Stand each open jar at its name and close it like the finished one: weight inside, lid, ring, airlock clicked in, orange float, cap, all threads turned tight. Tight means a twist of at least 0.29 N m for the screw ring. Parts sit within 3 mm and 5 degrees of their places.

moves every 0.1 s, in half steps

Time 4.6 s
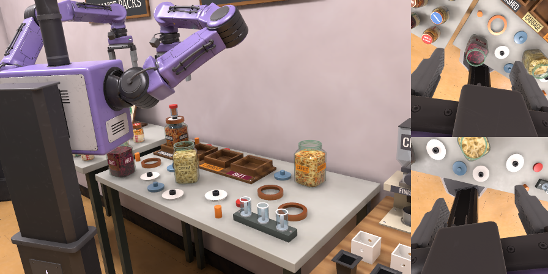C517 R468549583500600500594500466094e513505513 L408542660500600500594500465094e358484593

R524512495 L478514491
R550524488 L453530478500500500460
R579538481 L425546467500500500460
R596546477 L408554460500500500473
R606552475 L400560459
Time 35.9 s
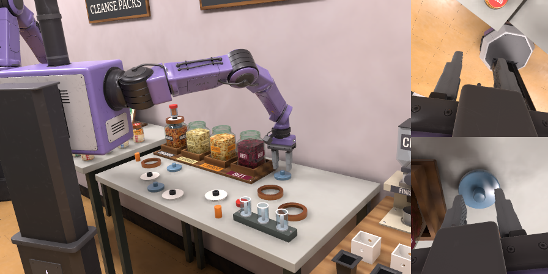C517 R560642579500600499582499443041e521535525 L341584633500600500594500465046e339471573

R500536500
R498516499
hold
R500498500500500500469
hold
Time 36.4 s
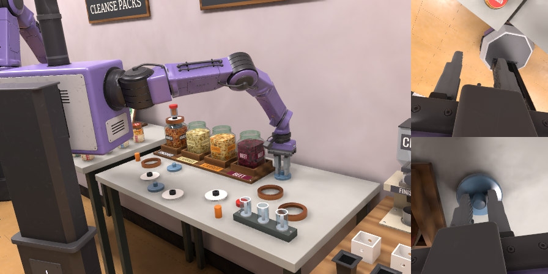C517 R560645579500600500582500443017e521538526 L341584633500600500594500465046e340471573

R500500500
R500500500
hold
R500500500500500500493
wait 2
R500472500
R500440500
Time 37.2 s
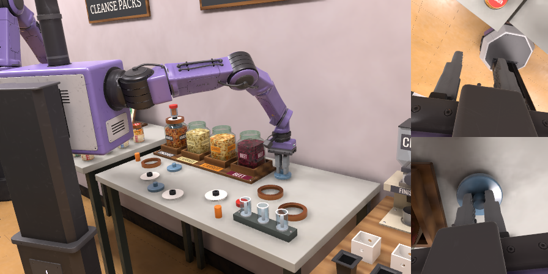C517 R560643579500600500582500443016e521537526 L342584633500600500594500465046e339471573

R500402500e505456452
R498382499e502454442
R498370499e501458444
R496368500e497458449
R486372507e495462459
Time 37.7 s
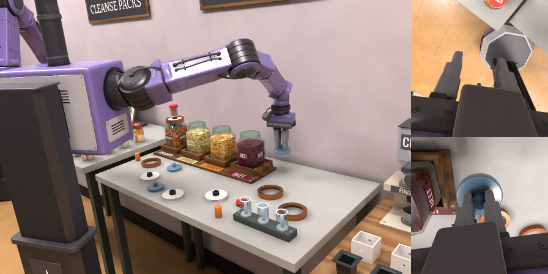C517 R560616579500600501582500443016e521527514 L341584633500600500594500465046e340471573

R472380521e492462473
R446404541e490460498
R422434558e489460521
R404466571e487460542
R400490575e484464554
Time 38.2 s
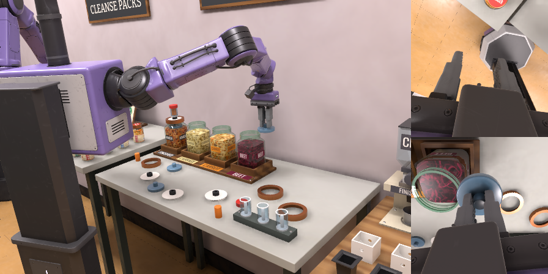C517 R545600590500600500582500443016e519518514 L341584633500600500594500465046e340471573

R410502566e486474555
R426504554
R454502533
hold
hold
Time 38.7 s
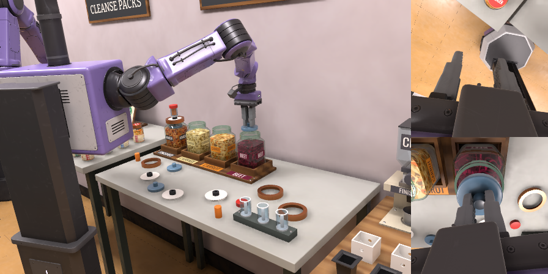C517 R533601599500600500582500443016e517514523 L341584633500600500594500465046e340471573

hold
R500522500
R499544502
R499560502
R500562500
